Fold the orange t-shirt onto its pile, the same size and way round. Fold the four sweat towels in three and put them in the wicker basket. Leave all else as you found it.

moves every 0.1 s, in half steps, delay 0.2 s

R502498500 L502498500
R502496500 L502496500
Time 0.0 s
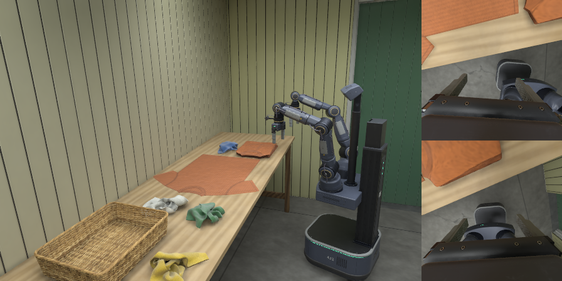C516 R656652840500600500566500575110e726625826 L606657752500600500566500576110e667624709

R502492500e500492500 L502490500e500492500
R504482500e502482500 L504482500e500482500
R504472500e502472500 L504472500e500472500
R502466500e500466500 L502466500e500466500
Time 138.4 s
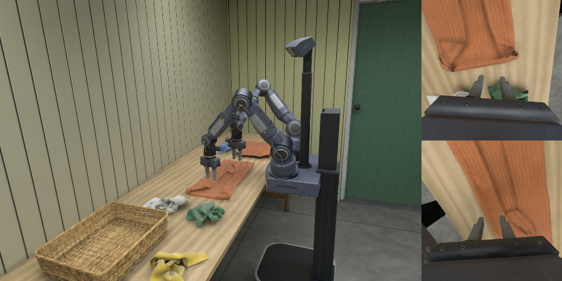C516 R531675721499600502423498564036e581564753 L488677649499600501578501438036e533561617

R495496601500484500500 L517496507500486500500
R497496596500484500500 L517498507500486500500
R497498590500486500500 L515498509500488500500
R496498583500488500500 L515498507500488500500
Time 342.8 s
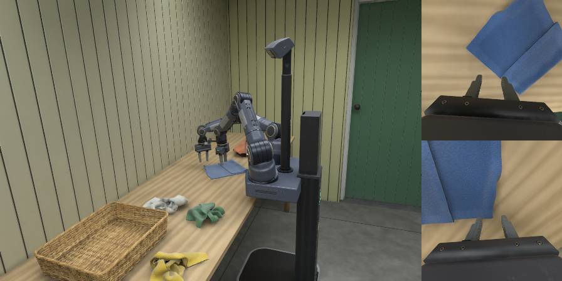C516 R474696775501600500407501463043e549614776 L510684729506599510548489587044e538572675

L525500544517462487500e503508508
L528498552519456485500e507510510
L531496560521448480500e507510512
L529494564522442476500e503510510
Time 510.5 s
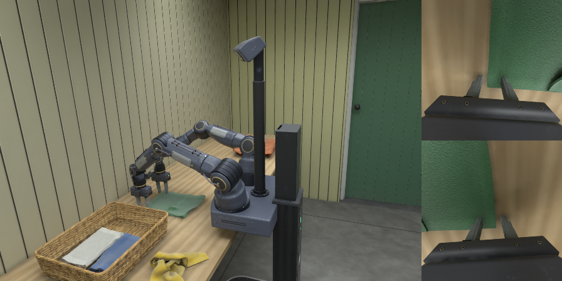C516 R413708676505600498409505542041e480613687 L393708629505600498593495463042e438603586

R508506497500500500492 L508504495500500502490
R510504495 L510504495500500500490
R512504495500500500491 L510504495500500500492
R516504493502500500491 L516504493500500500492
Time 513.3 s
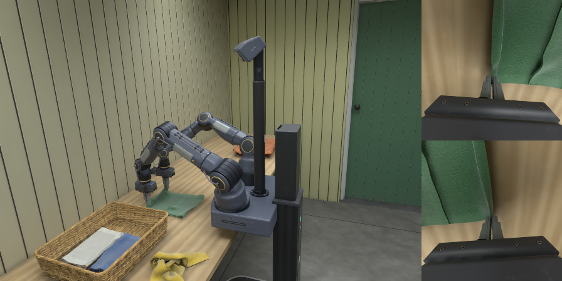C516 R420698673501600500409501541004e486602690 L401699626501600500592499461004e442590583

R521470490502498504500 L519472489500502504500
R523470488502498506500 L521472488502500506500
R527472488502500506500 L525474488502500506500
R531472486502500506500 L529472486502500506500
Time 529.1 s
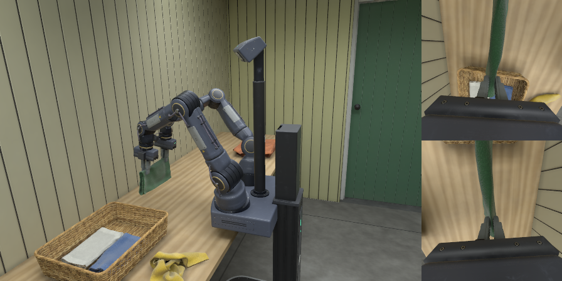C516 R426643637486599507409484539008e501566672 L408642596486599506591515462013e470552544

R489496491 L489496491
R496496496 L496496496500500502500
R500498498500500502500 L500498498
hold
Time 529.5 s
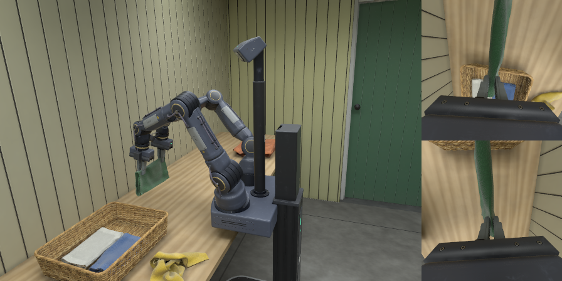C516 R422642634485599507409484539008e497568669 L405641593485599507591517462013e469553543

hold
hold
hold
hold
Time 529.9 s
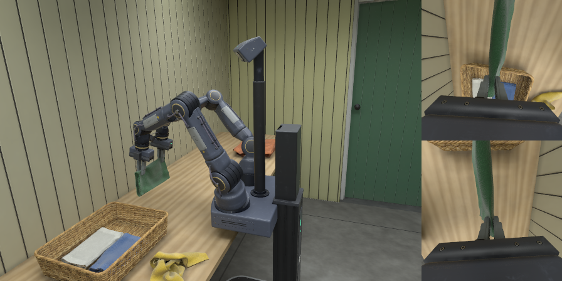C516 R422642634485599507409483539008e497568669 L405641593484599506591517462013e469553543

L504498502
hold
hold
hold
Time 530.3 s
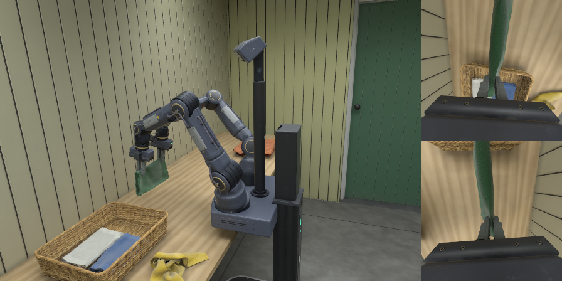C516 R422642634485599507409483539008e497568669 L405641593484599506591517462013e469553543

hold
hold
hold
hold
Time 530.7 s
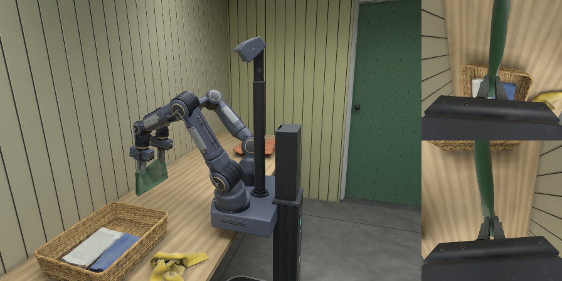C516 R422642634485599507409483539008e497568669 L405641593484599506591517462013e469553543

hold
hold
hold
hold
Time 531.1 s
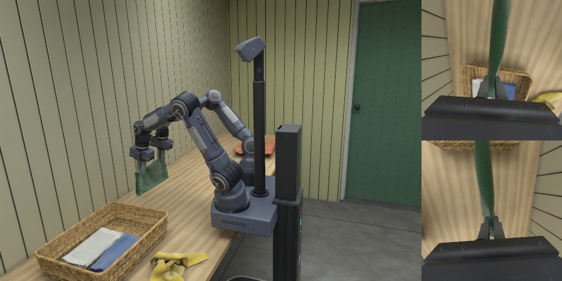C516 R422642634485599507409483539008e497568669 L405641593484599506591517462013e469553543

hold
hold
hold
hold
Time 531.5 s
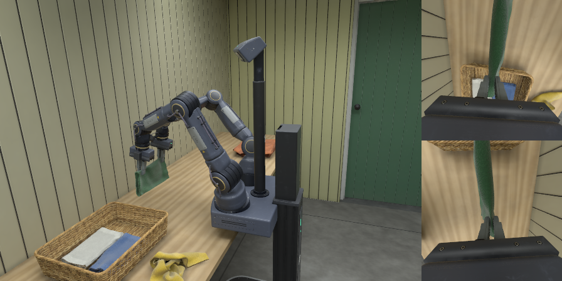C516 R422642634485599507409483539008e497568669 L405641593484599506591517462013e469553543

hold
hold
hold
hold
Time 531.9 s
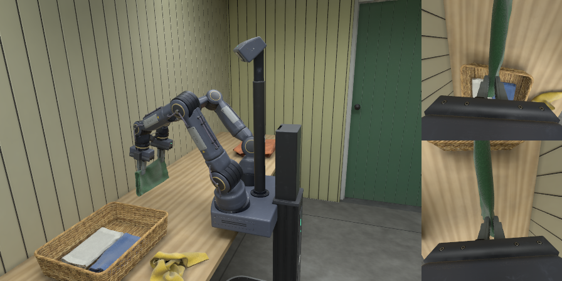C516 R422642634485599507409483539008e497568669 L405641593484599506591517462013e469553543

hold
hold
B500502500
B498509500
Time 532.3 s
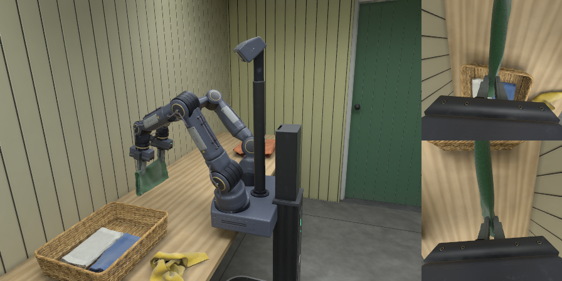C516 R422642634485599507409483539008e497568669 L405641593484599506591517462013e469553543

R502498500 B497520500
B495532500
R502498494502500502500 L499500492502500500500 B493542500
B491550499
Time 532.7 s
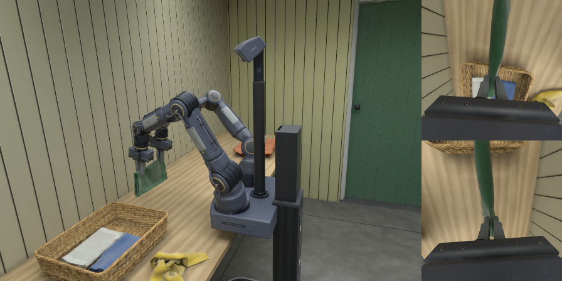C516 R421642630485599507409483539008e496568666 L404641589484599506591517461013e468553539

L502498496 B491556499
B490562500
B489567500
R500498494 B489568500
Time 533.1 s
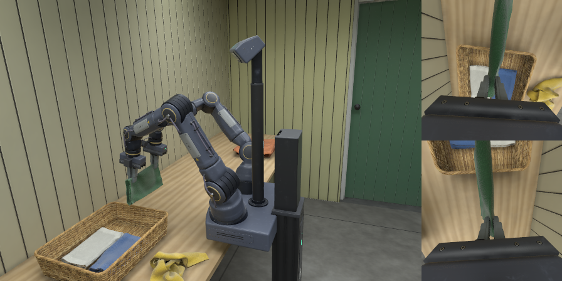C516 R416642609484598507409483539008e492567646 L399641568484599506591517461013e464553520

B489570499
B489568500
B489564500
B489561500
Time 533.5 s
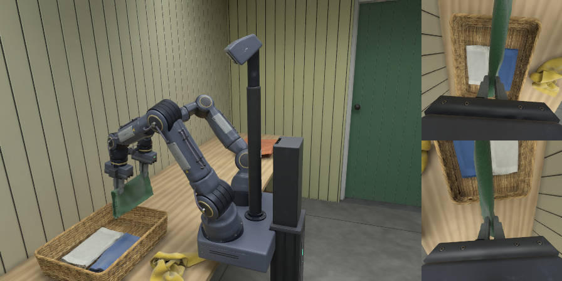C516 R409642580484598508410483539008e485567618 L391641539484599507591517461013e456553492

B491553499
B492547500
B494537500
B496527500
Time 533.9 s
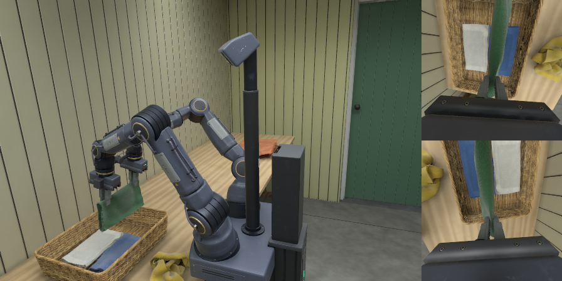C516 R403642556484598508410483539008e479567594 L385641515484599507591517461013e450553467

B498517499
hold
hold
hold
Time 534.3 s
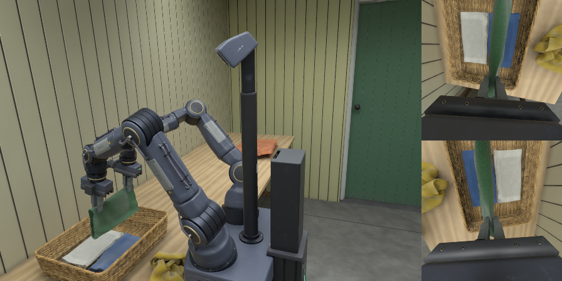C516 R400642546484598508410483539008e476567582 L383642505484599507591517461013e447553455

hold
hold
hold
hold
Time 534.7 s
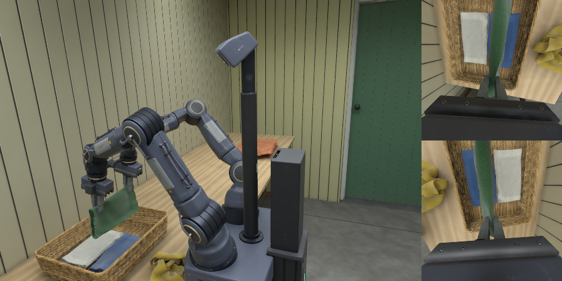C516 R400642547484598507410483539008e476567582 L383641506484599507591517461013e447553455

hold
R504502500 L504502498
R506508498500500500500 L506508498500500498500
R508516495498500498500 L508516495
R510520495498500496500 L510520493498500498500
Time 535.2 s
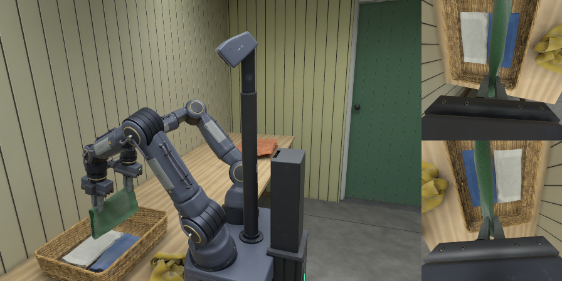C516 R401642547484599507410483539008e476567581 L383642506484599507591517461013e447553455

R512526495498500496500 L511526491498500496500
R514530493498498496500 L514530493498500494500
R516536493498498494500 L516536493498498494500
R516538493498500494500 L517538491498498496500
